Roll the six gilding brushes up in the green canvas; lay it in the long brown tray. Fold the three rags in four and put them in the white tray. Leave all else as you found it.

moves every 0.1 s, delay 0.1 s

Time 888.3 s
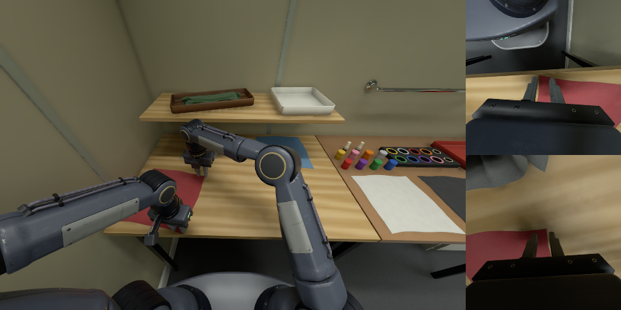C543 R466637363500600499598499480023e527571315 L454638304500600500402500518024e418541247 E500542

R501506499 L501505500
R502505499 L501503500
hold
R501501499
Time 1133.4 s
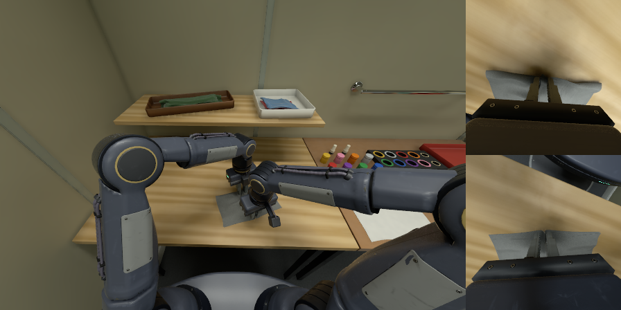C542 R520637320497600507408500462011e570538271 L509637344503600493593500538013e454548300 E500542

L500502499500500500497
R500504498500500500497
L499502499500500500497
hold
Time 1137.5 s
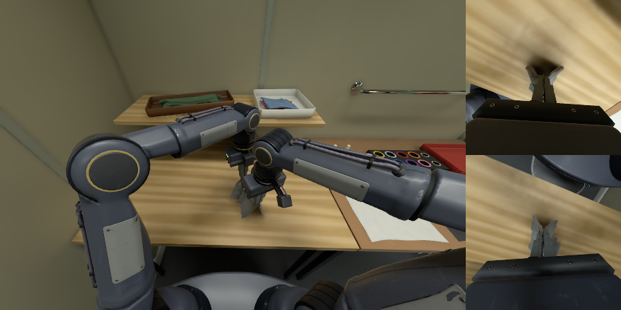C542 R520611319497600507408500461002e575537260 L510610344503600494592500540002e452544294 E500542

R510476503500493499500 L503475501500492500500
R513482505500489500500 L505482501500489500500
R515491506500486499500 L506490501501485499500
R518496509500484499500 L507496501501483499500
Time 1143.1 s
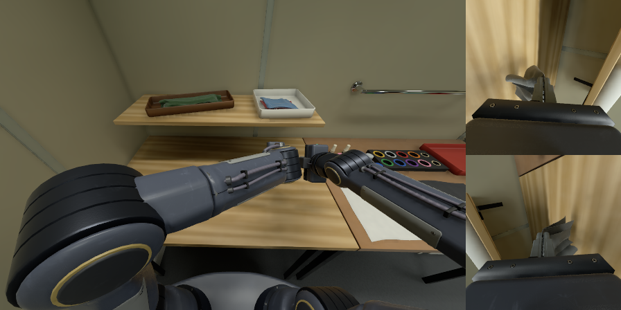C542 R561601354497564577496577436002e579540236 L535600356511564576503423564002e469537266 E500542

R499488499e499488501 L499489499e502488498
R499485499e500484501 L499485499e502484499
R500482499e500481500 L499482499e501482500
R500478499e500479500 L499477499e500479500
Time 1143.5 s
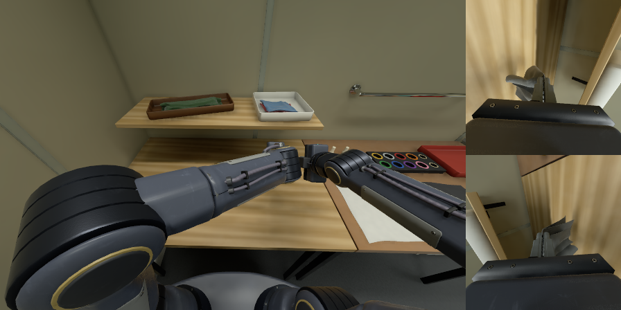C542 R562599352498564577496577436002e578536233 L535598353512564576504423564002e469533264 E500542

R500473499e500479499 L499473499e499478500
R499473499e500479499 L499474499e498479500
R499474499e500479499 L499474499e499478500
R500478499e500479500 L499477499e500479500
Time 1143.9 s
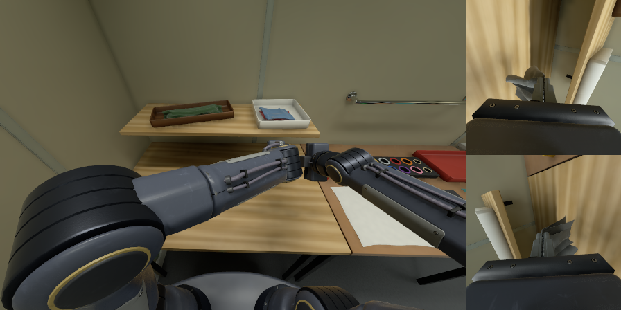C542 R561600350497564577496577436002e579539231 L534599351511564576503424564002e468536261 E500542

R500478499e500479500 L499478499e500479500
R499478499e500479500 L499479499e500479500
R499477499e500478500 L498477499e500478500
R499478499e500478501 L498478499e500478499
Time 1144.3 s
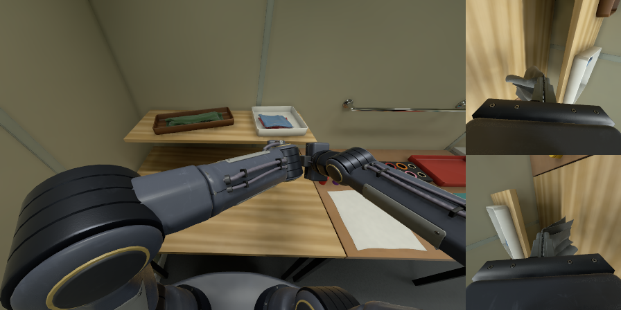C542 R562602357496564577497577436002e581542238 L536601358511564576503424564002e470538268 E500542

R499478499e500478500 L499478499e500479500
R500479499e499479501 L499479499e501479500
R500478499e500479500 L499477499e500479500
R499478499e500479500 L499478499e500479500
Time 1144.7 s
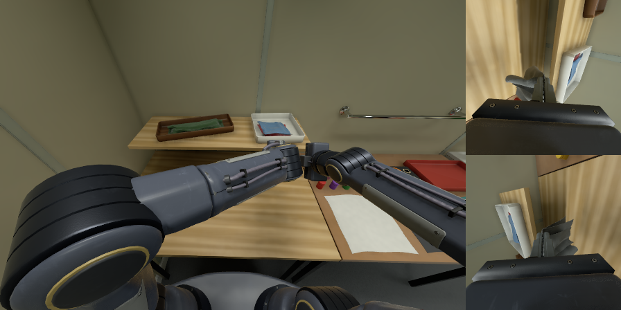C542 R563600353497564577496577436002e580539234 L536599355511564576504424564002e470536265 E500542

R499479499e500479501 L499479500e501479500
R499479499e500479500 L498479499e501479500
R500478499e500479500 L499477499e500479499
R500478499e499479500 L499478499e500479500
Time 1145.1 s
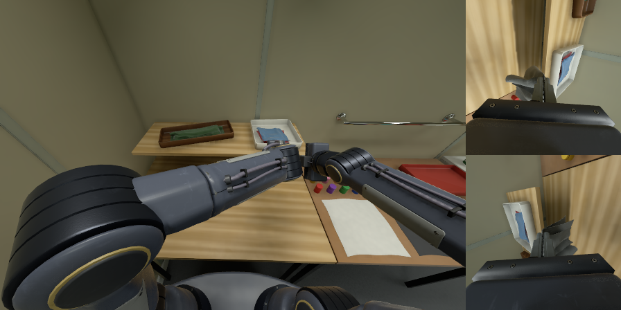C542 R561601353496564577497577436002e580542234 L534600354510564576503424564002e469539264 E500542

R499478499e500479500 L499479499e500479500
R499479499e500479500 L498479499e500479500
R499479499e500479500 L498479499e500479500
R499478499e500479500 L499478499e500479500
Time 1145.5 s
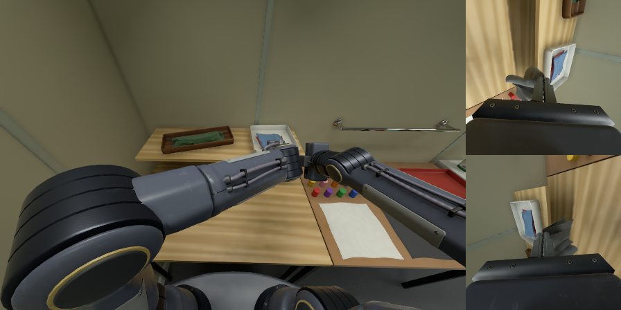C542 R561598355497564577496577436002e578539236 L534597357511564576503423564002e468536267 E500542

R499477499e500479500 L499477499e500479500
R500478499e500479500 L499478499e500479500
R500478499e500479500 L498479499e500479499
R499478499e500479500 L498479499e500479499
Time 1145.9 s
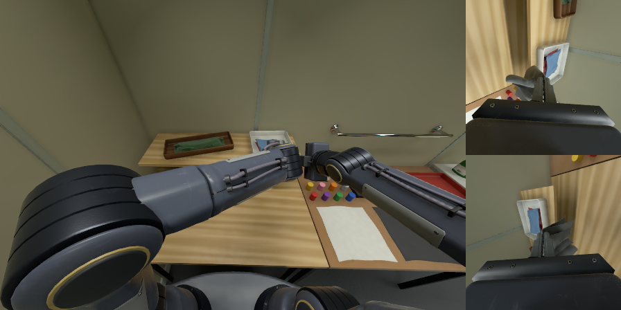C542 R561595350497564577496577436002e579535231 L534595352511564576503423564002e469532262 E500542

R499479499e500479500 L499479499e500480500
R499481499e499478501 L499480499e501479500
R499486499e499479502 L498485499e502480500
R499490499e500486501 L498490498e502486499
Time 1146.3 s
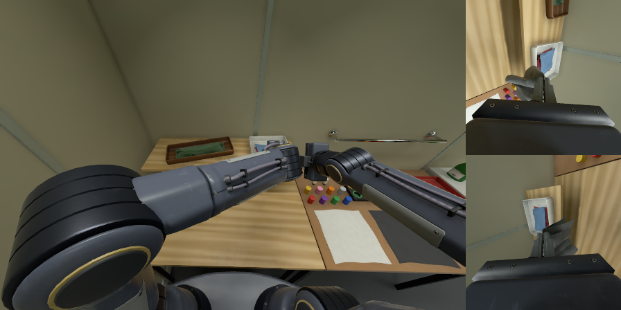C542 R565600356497564577496577436002e581539237 L538600358512564576504423564002e472536268 E500542

R499494499e500494500 Le501494500
L499497499
hold
hold
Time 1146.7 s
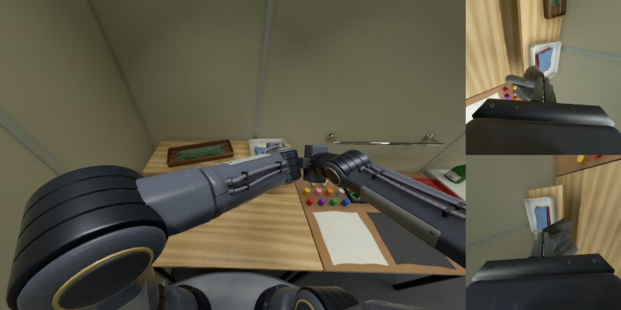C542 R563599348496564577496577436002e580538230 L536599350511564576503423564002e471535259 E500542

hold
hold
hold
hold
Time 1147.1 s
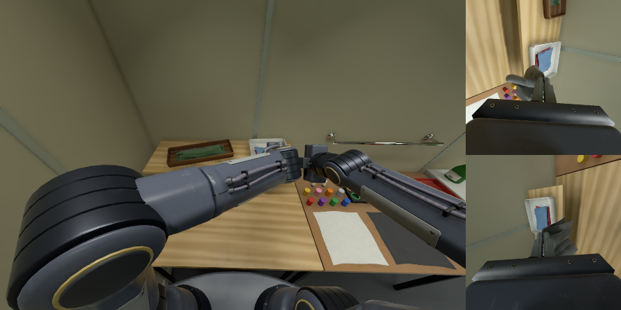C542 R563599348496564577496577436002e580538230 L536598350511564576503423564002e471535259 E500542

hold
R500497507 L499498507
R500496518501499500500 L499497518501499500500
R501496531 L500497531
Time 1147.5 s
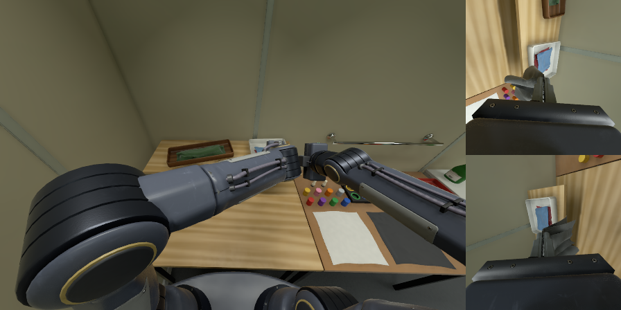C542 R563598352496564577497577436002e580537234 L536598353510564576503423564002e472536262 E500542

R501495541501499499500 L500496541502499500500
R501494547502498499500 L500496546502498500500
R501495547 L500497547502498499500
R500496545502499500500 L499497545503499499500
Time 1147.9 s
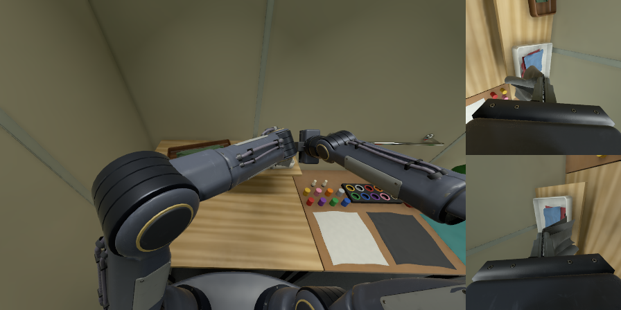C542 R564597371495563578499578437002e580537251 L537597372509563577501422563002e478541272 E500542

R499497543503499499500 L498498543503499500500
R499499542503499499500 L498499542503499500500
R499500542503499500500 L498501541503499500500
R499502541503500500500 L498503540503499500500
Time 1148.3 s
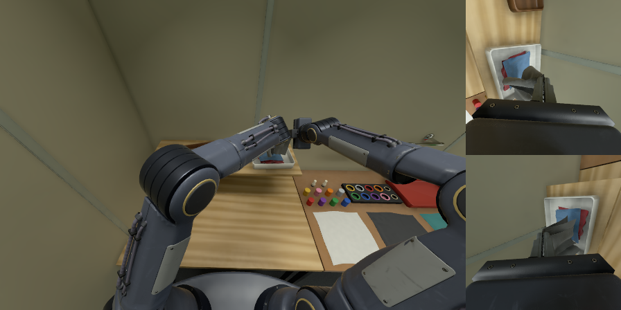C542 R563597388494561579500579439002e579538264 L537597388508560579501420560002e481546281 E500542

R498504539504500500500 L497504539503499500500
R498504536504499500500 L497504536504500500500
R498504533503499500500 L497504533504500499500
R498505529503500500500 L498505529503500499500
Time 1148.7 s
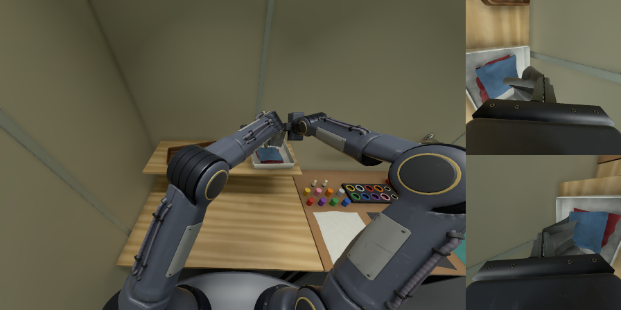C542 R563599404492557582500582443002e579544280 L536599405507557582500418557002e485555293 E500542

R498505526503500499500 L497505526503500500500
R498505523503500499500 L497505524503500500500
R499505521503500500500 L498505521503500500500
R499506518 L498506518
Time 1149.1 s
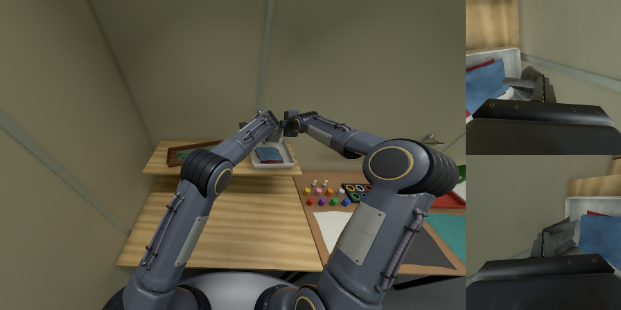C542 R562602417492554584501584446002e577551292 L536602417507554584500416554002e487566303 E500542

R499506515502500500500 L498506515502500500500
R498505511 L498505511
R498504508502501500500 L498503507502499500500
R499502504 L498502504
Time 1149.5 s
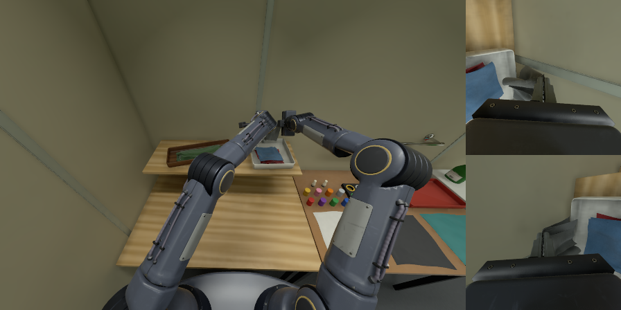C542 R562605423493552585500585448002e576554297 L535605423507552585500415552002e488573307 E500542

R499501502 L498501501501500500500
hold
L498499499
hold
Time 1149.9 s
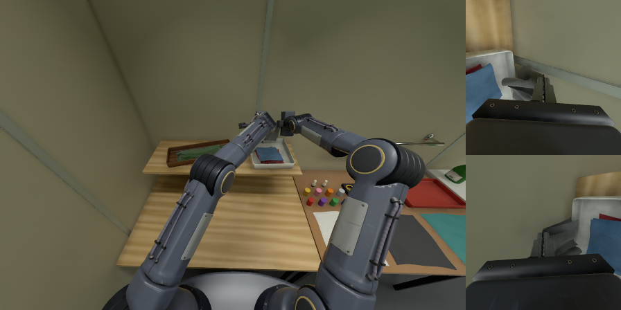C542 R562606424493552585500586448002e576555298 L535606424507551586500414552002e488573307 E500542

hold
hold
hold
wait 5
R499501500 L498501500501500500500
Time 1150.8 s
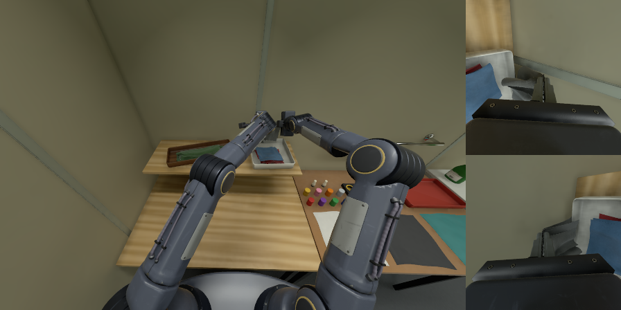C542 R562606424493552585500586448002e576555298 L535606424507551585500414552002e489573307 E500542

R498503501501500500500 L497503501
R496506503 L496507502
R495508503501500499500 L495509503501500500500
R496509502 L495510502
